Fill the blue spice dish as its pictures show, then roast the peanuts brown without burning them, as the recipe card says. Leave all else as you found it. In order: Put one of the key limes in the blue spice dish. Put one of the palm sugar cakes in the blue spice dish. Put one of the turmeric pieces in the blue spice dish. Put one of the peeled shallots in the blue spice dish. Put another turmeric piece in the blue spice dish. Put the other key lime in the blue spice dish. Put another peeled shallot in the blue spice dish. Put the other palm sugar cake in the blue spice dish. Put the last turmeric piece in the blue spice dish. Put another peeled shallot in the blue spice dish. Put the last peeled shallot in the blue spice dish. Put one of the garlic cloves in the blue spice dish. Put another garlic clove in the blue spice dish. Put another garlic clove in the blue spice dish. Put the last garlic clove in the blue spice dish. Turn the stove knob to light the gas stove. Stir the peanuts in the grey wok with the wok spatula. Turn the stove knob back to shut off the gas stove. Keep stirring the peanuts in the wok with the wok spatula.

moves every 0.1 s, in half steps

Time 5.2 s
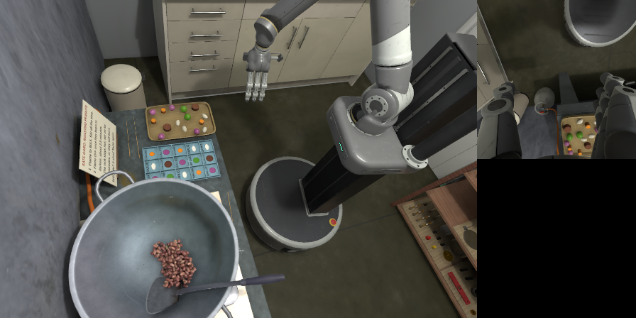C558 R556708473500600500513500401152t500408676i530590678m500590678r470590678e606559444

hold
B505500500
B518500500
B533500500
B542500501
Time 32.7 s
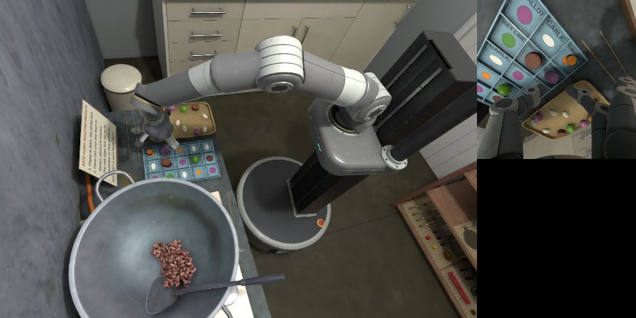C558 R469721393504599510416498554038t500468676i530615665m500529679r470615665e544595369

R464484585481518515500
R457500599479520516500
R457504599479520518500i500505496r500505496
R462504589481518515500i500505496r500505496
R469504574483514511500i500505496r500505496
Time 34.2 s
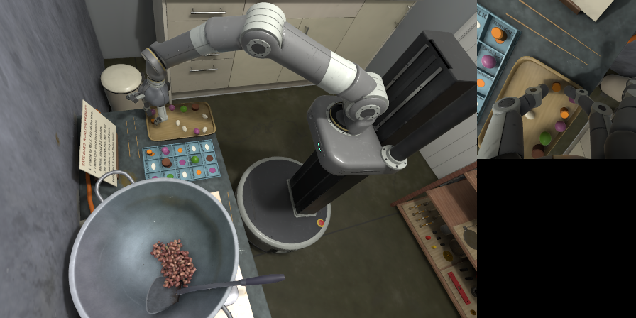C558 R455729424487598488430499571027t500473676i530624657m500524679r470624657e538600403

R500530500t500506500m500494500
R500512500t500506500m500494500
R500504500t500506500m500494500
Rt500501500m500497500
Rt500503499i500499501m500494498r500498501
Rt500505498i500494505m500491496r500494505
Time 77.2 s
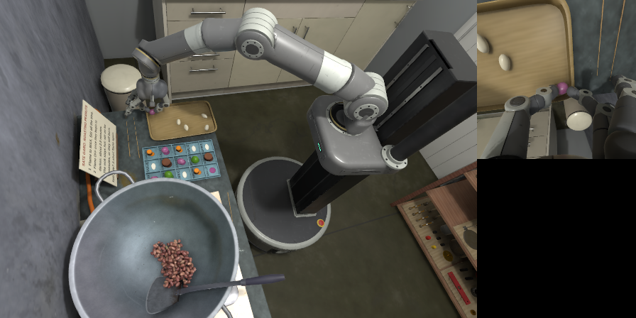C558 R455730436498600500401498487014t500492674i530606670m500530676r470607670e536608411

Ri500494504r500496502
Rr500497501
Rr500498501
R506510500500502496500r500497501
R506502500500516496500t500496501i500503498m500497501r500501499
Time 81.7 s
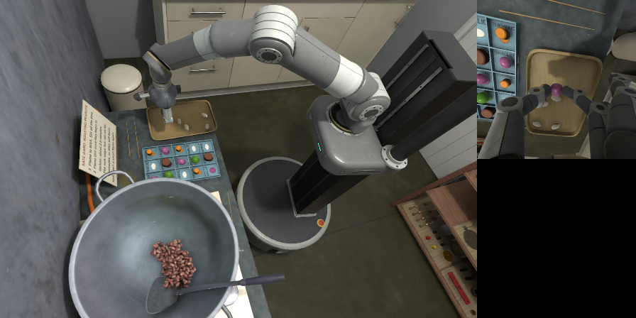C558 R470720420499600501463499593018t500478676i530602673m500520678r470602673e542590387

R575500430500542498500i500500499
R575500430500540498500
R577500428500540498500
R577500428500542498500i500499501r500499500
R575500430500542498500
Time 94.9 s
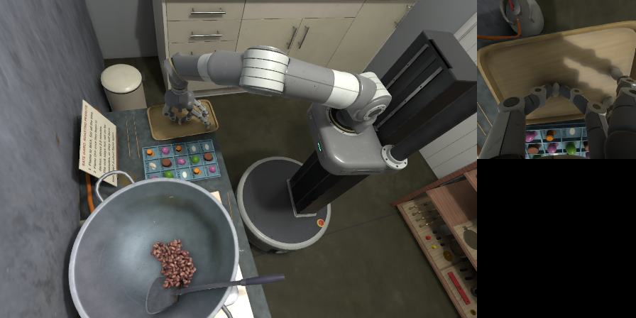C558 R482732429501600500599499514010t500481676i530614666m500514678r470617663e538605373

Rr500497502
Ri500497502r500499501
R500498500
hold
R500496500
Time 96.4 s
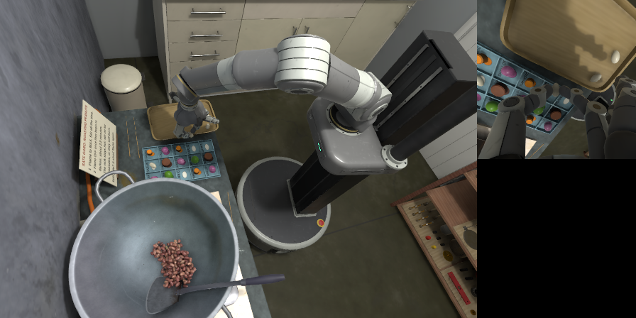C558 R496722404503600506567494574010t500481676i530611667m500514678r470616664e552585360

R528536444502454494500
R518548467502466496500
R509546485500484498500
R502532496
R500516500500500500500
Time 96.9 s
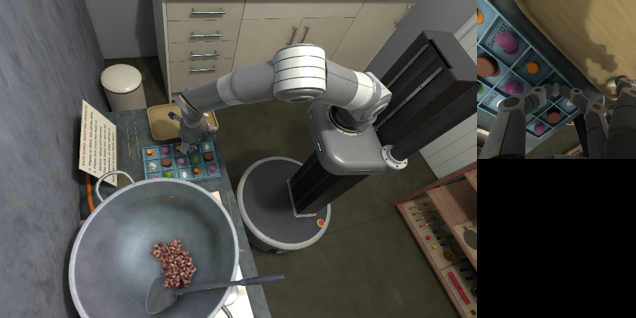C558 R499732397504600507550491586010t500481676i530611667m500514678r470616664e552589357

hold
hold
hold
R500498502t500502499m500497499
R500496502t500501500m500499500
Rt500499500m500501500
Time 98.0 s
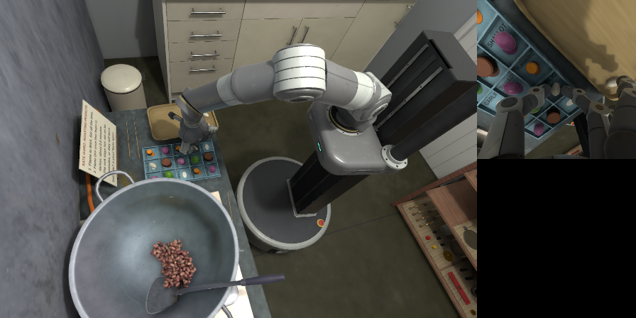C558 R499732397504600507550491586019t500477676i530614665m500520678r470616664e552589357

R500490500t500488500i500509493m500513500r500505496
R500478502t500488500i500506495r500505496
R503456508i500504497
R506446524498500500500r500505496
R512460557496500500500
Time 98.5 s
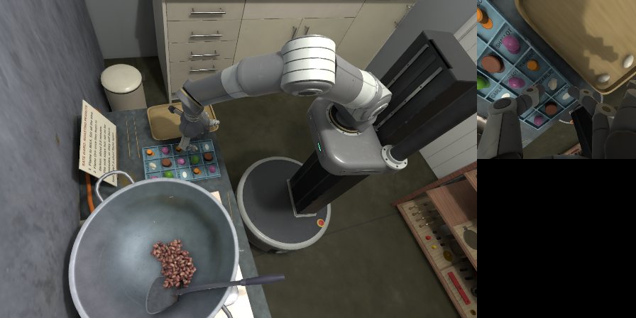C558 R500723400504600507550492586043t500466676i530625657m500532678r470622660e555583359

R518482587496500502500
R519496597496500502500
R523504597496500502500r500501499
R521506597496500502500
R521506593496500502500
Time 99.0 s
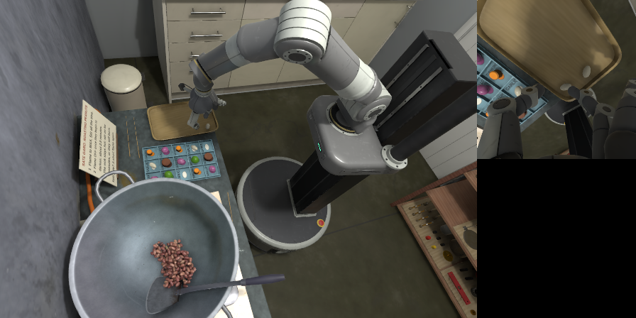C558 R505722425502600503550496586044t500465676i530625657m500533678r470624657e551578378

R518506581496500502500
R515504567
R512502549498502500500
R508502529
R503500514
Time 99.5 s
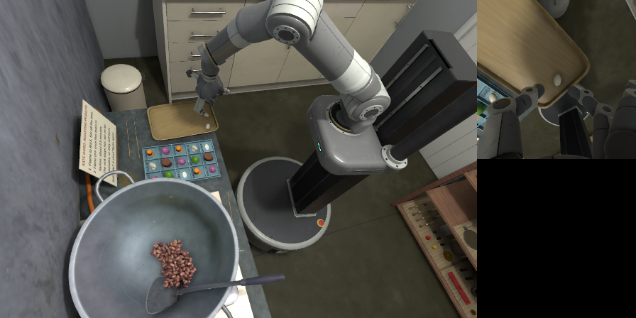C558 R509723442501600500551499586044t500465676i530625657m500533678r470625657e549578392

hold
hold
R496522496500502500500t500502500m500498500
R491542493500506500500t500505500m500495500
R491538493m500495500
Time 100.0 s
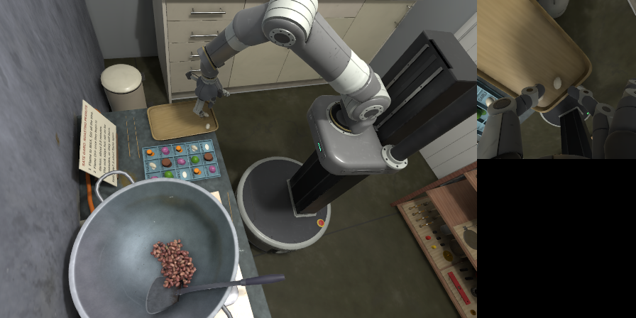C558 R508727441501600500553499585041t500466676i530625657m500531678r470625657e546582392

R495520492t500505500m500495500
R495512490t500505500m500495500
R493512490t500505500m500495500
R496512494t500505500m500495500
R500508500t500505500m500495500
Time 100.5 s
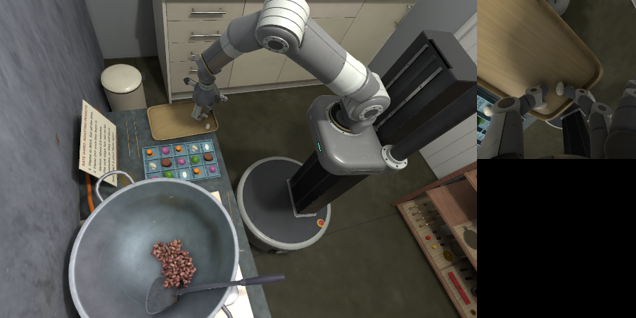C558 R507732439501600500553499585026t500474676i530625657m500523678r470625657e544585391

R502504504t500505500m500495500
R502502506t500505500m500495500
Rt500505500m500495500
Rt500505500m500495500
Rt500505500m500495500
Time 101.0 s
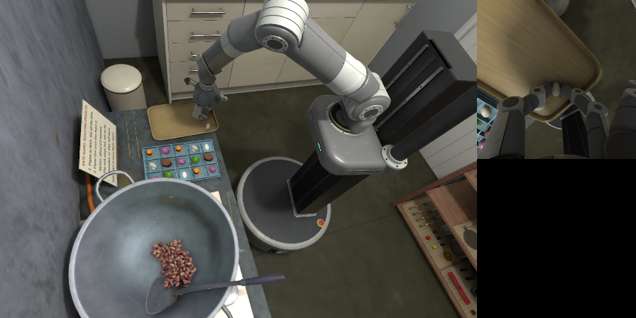C558 R507733440501600500553499585013t500480676i530625657m500516678r470625657e544585392

Rt500505500m500498500
R502502500t500502499i500499501m500496498r500498502
Ri500496503m500495498r500495505
Rt500503499i500495505m500492498r500494505
Ri500495504m500493498r500495504
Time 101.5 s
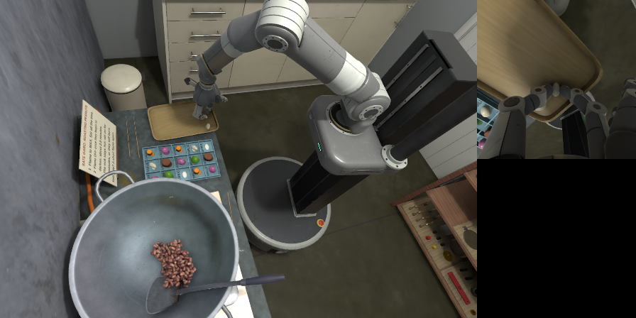C558 R507733440501600500553499585010t500481676i530621660m500515678r470621661e544585392

R500500500t500504499i500493505m500494498r500496503
R500498500i500494505r500495504
Ri500494504r500494504
R500496500i500495503
R500494500i500498501r500497502
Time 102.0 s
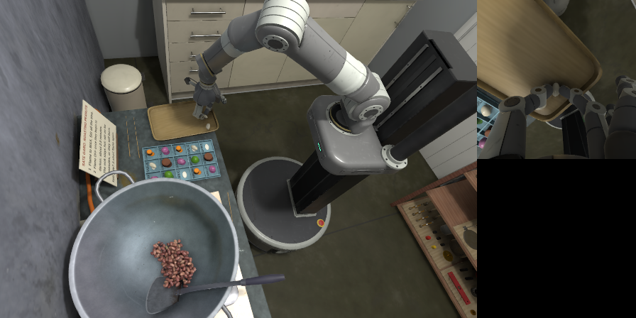C558 R507732440501600500553499585010t500481676i530611667m500514678r470612667e544585392

R500488498i500499501r500498501
R497464492
R495442480
R490448449502500500500
R486470419504498498500
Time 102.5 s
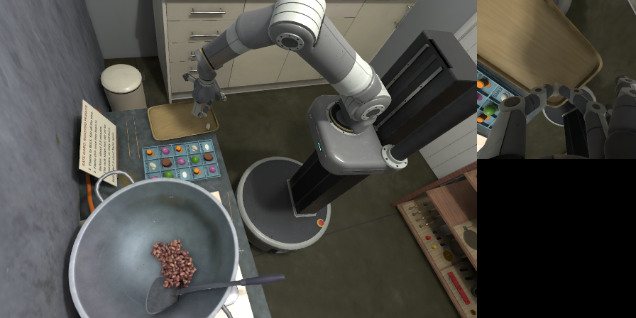C558 R506721432500600501553499585010t500481676i530611668m500514678r470610668e549578386

R481488401
R481496399502498498500
R481500401502498498500e516512421
R481502399504500498500e518516422
R481502397e521514430
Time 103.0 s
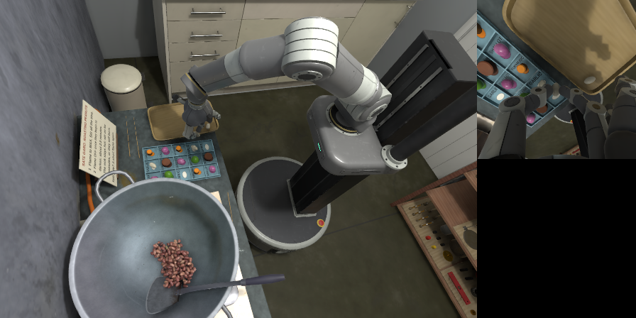C558 R500720404502600504552495585010t500481676i530611668m500514678r470610668e555580365

R481500399502498498500
R481500401502498498500
R479500399502498498500
R481504399502498498500
R483512405
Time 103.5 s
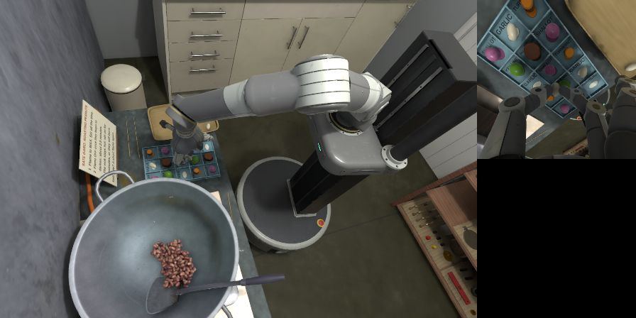C558 R495721376504600507551492586010t500481676i530611668m500514678r470610668e560585347

R485530425502500500500
R488548449
R496550472
R500538494
R500520502
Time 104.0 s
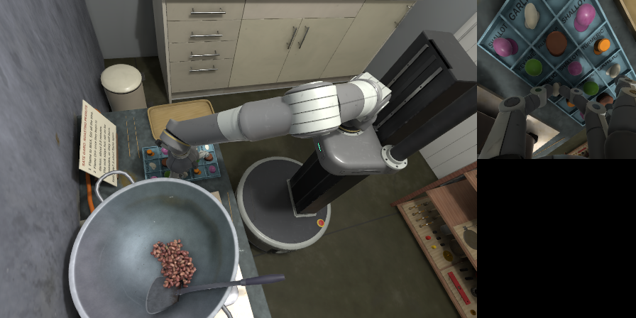C558 R493732366505600508551491586010t500481676i530611668m500514678r470610668e559595340

hold
hold
R500498500t500503499m500496499
Rt500501500m500499500
Rt500499500m500501500
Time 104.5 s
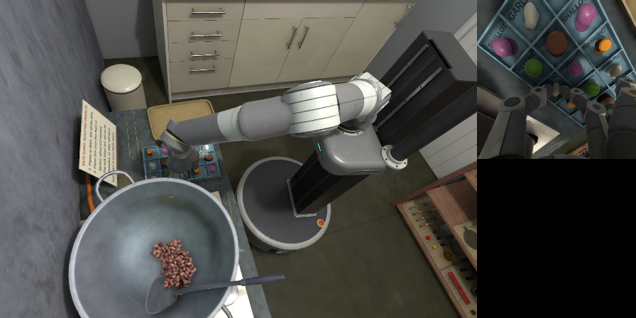C558 R493732366504600507551491586010t500481676i530611668m500515679r470610668e559595341

R500498500t500498500m500502500
Rt500496500m500503500
Rt500495500i500502498m500506500r500503498
Rt500497500i500508494r500508494
R500498500t500497499i500510492m500504499r500510493
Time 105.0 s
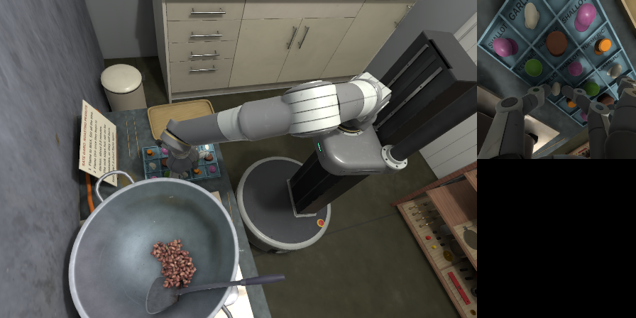C558 R493732366504600507551491586020t500477676i530615665m500521679r470615664e559595341

R500490500t500490499i500510492m500511499r500509493
R500476504500502500500t500487500i500507495m500512500r500507495
R505454512500508500500m500510500
R510444529500522502500t500494500i500502498r500503498
R521460563498542504500i500501499
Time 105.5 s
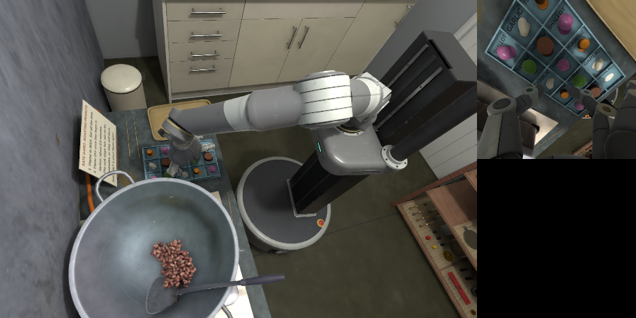C558 R495722371504600507561492579044t500465676i530624658m500533678r470624658e562589342

R529484590498558504500
R531498602498564504500r500501499
R533502602498566504500
R533504602498566504500
R533506602498564504500r500502498
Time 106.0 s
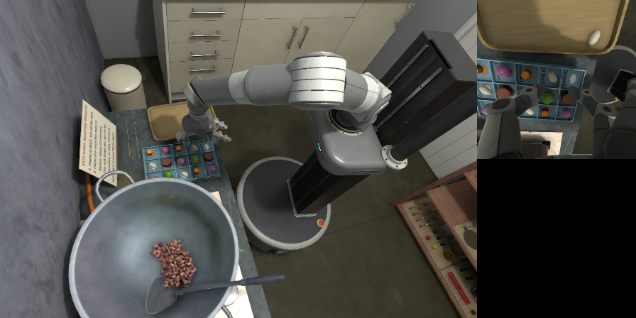C558 R504721399502600503596497527045t500465676i530625657m500533678r470623658e559585349

R533506602498564502500
R533504600498562502500
R528504588498556502500
R526504576498546500500
R518502555500528500500
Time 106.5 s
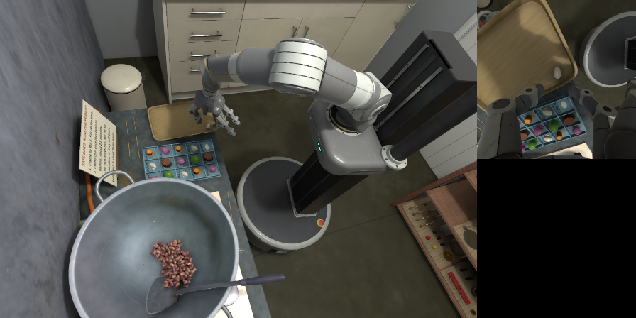C558 R512723423501600499597499476045t500465676i530625657m500533678r470623659e551588360

R511500535500512500500
R505500516
hold
hold
R498510502502490500500t500501500m500498500r500502498
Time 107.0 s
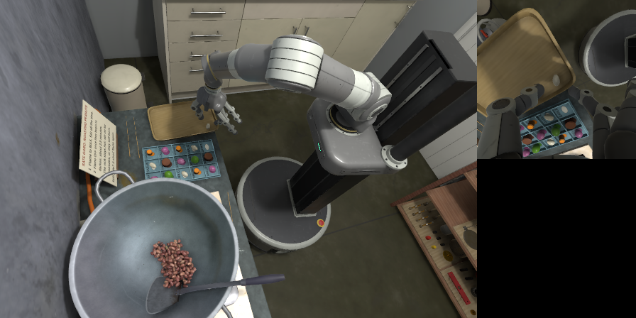C558 R513723426501600499597499474045t500465676i530625657m500533678r470623659e550588363

R494522504502480500500t500505500m500495500
R492528505500478500500m500495500
R492526505500480500500m500495500
R494520504500488500500t500504500m500495500
R494514500t500504500m500495500
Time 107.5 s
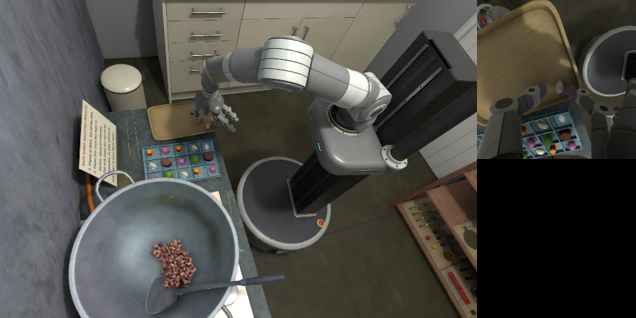C558 R511730428501600500599499490033t500470676i530625657m500526678r470622660e546592366

R490512501t500504500m500495500
R490514501t500504500m500495500
R494512500t500504500m500495500
R500508500t500504500m500501500
R504504500t500504500
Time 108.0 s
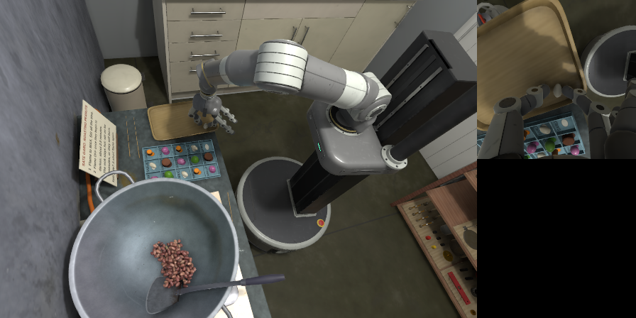C558 R509733428501600500599499490022t500476675i530625657m500521678r470622660e545594367

R504502500t500504500
R504502500t500504500
Rt500504500
Rt500504500
Rt500504500
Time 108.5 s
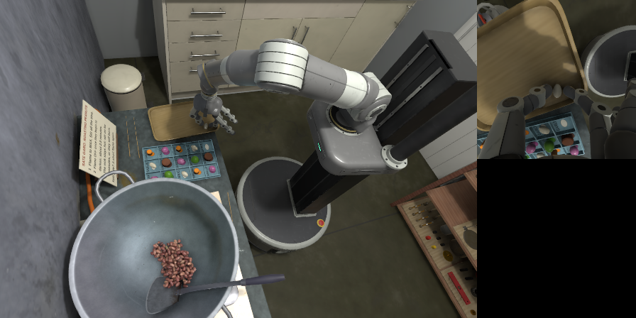C558 R510733428501600500599499490020t500480675i530625657m500523678r470622660e545594367

Rt500504500
Rt500504500
Rt500504500
R502500500t500504500
Rt500504500
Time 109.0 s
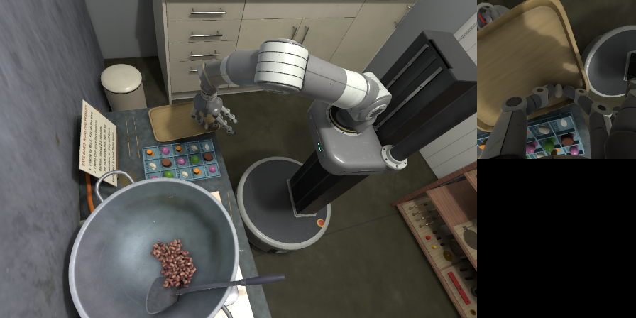C558 R510733428501600500599499490015t500485675i530625657m500523678r470622660e545594367

Rt500504500
Rt500504500
Rt500504500
Rt500501500i500499501m500496499r500502498
R500500500t500501499i500494505m500494498r500499501
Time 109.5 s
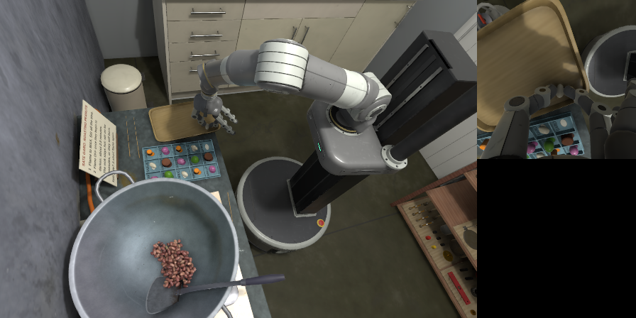C558 R510733428501600500599499490011t500489676i530624657m500523678r470621660e545594367

Rt500501499i500493506r500498502
R500498500t500502499i500492506m500495499r500497502
Ri500492506m500497500r500497502
Ri500493505r500498502
Rr500495504
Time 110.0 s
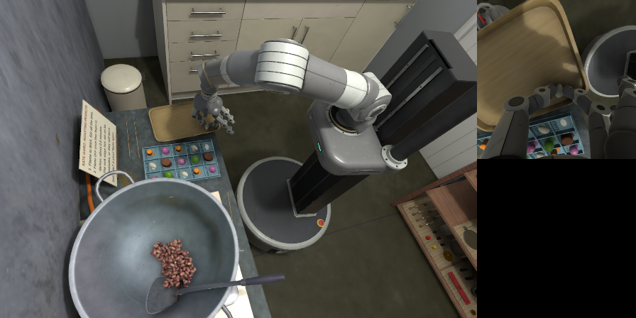C558 R510732428501600500599499490009t500489675i530614666m500521678r470618663e545594367

Ri500497502m500496499
Rt500503499r500498502
hold
hold
R500498500r500501499
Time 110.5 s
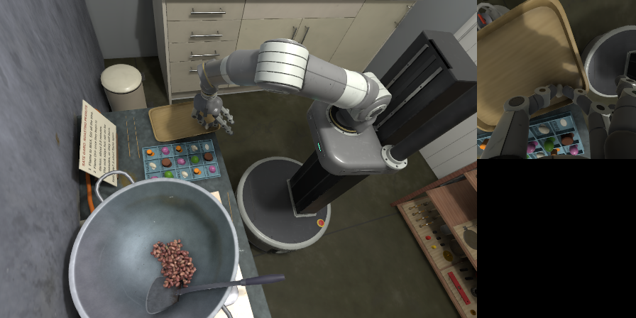C558 R510732428501600500599499490009t500489675i530611667m500521678r470615665e545594367

Rr500502499
R500496500
R500494500
R500484498500494500500
R502462494500482500500
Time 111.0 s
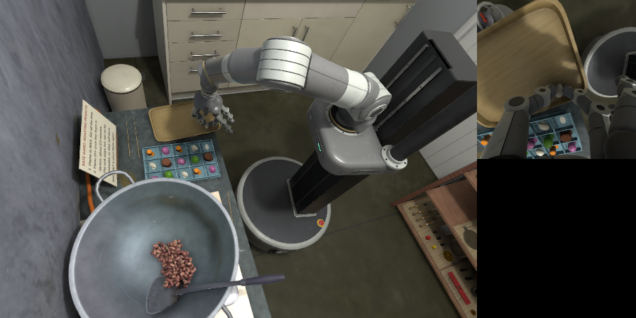C558 R510729427501600500600499493009t500489675i530611667m500521678r470615665e546592367

R503448482502468500500
R501454462504450498500
R500472444504438496500
R501488436502436496500
R501498434502436496500
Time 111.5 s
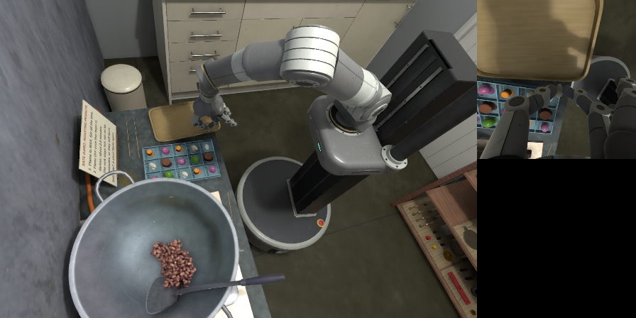C558 R511721414502600503589496545009t500489675i530611667m500521678r470615665e555581362

R501506434504436494500
R502518438502436494500
R502536450502436494500
R502546466502446496500
R501544484500470498500
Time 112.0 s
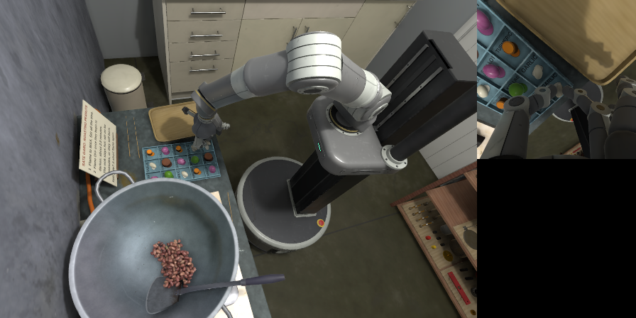C558 R511729400504600508551491585009t500489675i530611667m500521678r470615665e557582358

R500532496
R500516502
R500504500
hold
hold
